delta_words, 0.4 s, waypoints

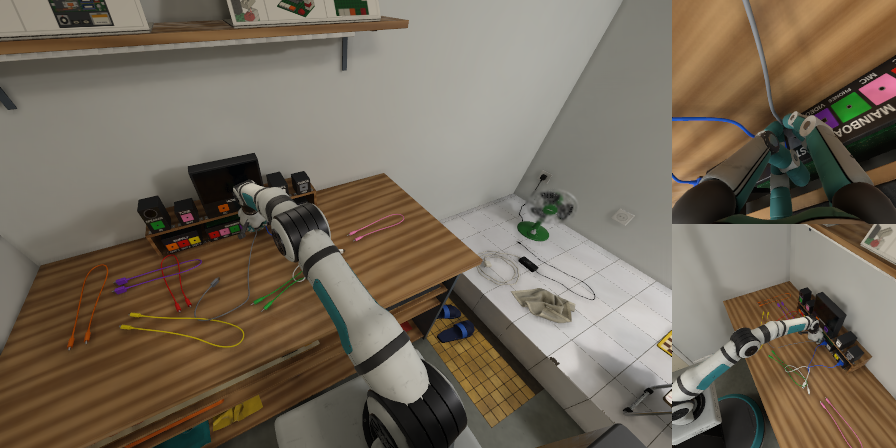R -328 739 777, -15 93 33, -38 -36 85, 24, tips 0 28 100, 11 -3 149, 13 11 150, -14 4 152, -7 -5 147. Base. Camera 783, 0 68 73, 100 0 0

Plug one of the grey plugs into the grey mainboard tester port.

R right 1 up 1 near 1 tipaway 1 close 15t500500500i492501494m488500497r513490494l497507499 B500500499
